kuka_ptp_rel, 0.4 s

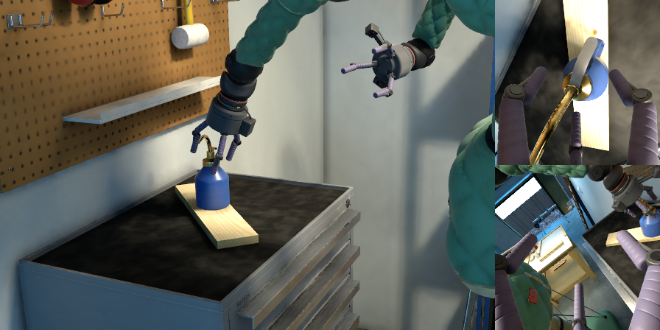R joints 43 17 37 89 57 85 27, 444 -247 1267, 28 96 -7, 96 -28 -1, 102. L joints -15 57 29 49 137 -31 20, 729 -33 1091, 41 -7 -91, -40 -91 -11, 84. Torso joints 485. Camera -49 1282 1514, 45 -85 -28, -89 -45 -3

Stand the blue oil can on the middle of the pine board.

L: PTP_REL {A1 -0.31, A2 -1.64, A3 0.48, A4 1.21, A5 -0.12, A6 -0.11, A7 0.39}
L: GRIP(86.5)
